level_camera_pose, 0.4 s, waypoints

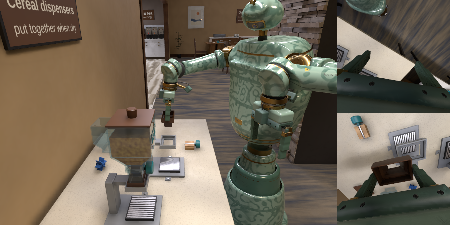R -13 382 951, -10 100 1, -6 1 -100, 85. L 285 337 576, 0 100 0, 30 0 -96, 110. Base. Camera 1375, -1 37 93, 100 3 0
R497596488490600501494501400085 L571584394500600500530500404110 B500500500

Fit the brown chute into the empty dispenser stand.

R499602472490599500497500400075
